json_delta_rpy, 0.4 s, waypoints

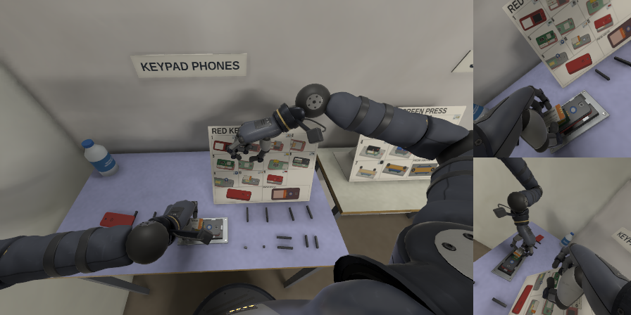R 425 -151 223, -2 26 -96, 29 93 25, 10, tips 17 30 107, 18 65 107, 7 44 74, -10 40 66, -21 39 60. L 368 27 55, -2 -9 -100, -93 35 -2, 16, tips 17 -25 107, 18 -67 108, 6 -45 63, -10 -43 56, -22 -42 51. Base. Head -19 49. Camera 124 -26 607, 62 -21 -75, -32 -95 0

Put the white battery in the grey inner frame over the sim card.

{"right": {"position": {"x": 0.0, "y": 0.2, "z": 0.0}, "thumb": {"thumb_x": -0.1, "thumb_y": 0.0, "thumb_z": 0.0}, "index": {"index_x": 0.0, "index_y": -0.1, "index_z": -0.1}, "middle": {"middle_x": 0.0, "middle_y": 0.1, "middle_z": 0.2}, "ring": {"ring_x": -0.1, "ring_y": 0.3, "ring_z": -0.8}, "little": {"little_x": 0.3, "little_y": 0.0, "little_z": 0.0}}, "left": {"position": {"x": -1.0, "y": -0.4, "z": -16.6}, "rotation": {"roll": 0.0, "pitch": 0.7, "yaw": 3.9}, "grip": 0.01, "thumb": {"thumb_x": -0.2, "thumb_y": -3.2, "thumb_z": -1.5}, "index": {"index_x": -0.1, "index_y": 4.4, "index_z": -1.4}, "middle": {"middle_x": 0.0, "middle_y": 0.8, "middle_z": 0.8}, "ring": {"ring_x": -0.1, "ring_y": -0.2, "ring_z": -0.1}, "little": {"little_x": 0.6, "little_y": 0.8, "little_z": 0.7}}, "head": {"pan": 0.1, "tilt": 0.0}}
